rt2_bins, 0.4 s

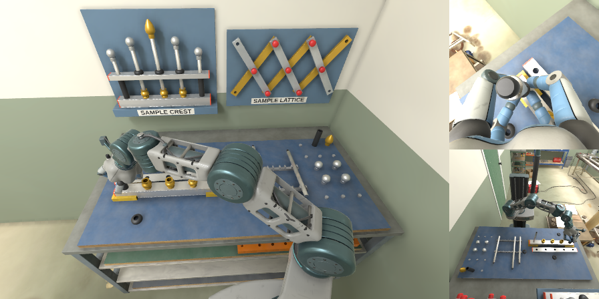R 503 497 122, 32 47 -82, 16 -88 -44, 24, tips 0 -23 155, 20 0 156, 0 20 154, -21 0 155. Base. Head -4 43. Camera 23 157 683, 73 -5 -68, -6 -100 0

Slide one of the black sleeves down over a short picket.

0 128 128 127 128 128 128 215 128 124 129 137 128 132 128 134 130 120 128 131 128 128 128 128 128
